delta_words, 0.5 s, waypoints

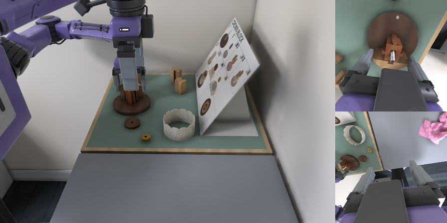R -78 271 512, 0 100 0, -3 0 -100, 94. L -158 549 909, 0 100 0, -100 0 5, 90. Base. Camera 614, -2 59 81, 100 3 0

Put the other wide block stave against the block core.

R away 1 L down 1 tipaway 0 open 4 B500500500
